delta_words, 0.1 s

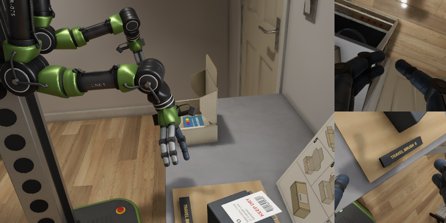R -14 520 697, 16 80 -58, -30 -52 -80, 120, tips 0 -69 145, 12 68 147, -12 68 146. L -155 492 1328, 17 98 -14, -23 17 96, 14, tips 0 16 146, 12 -15 147, -12 -16 147. Base. Camera 1423, -4 47 88, 100 9 0

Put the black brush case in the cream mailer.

R right 2 near 17 tipaway 5 cw 11 tipright 3 close 1t500500500i500500500m500500500 L right 0 close 1t500500500i500500500m500500500 B500500500
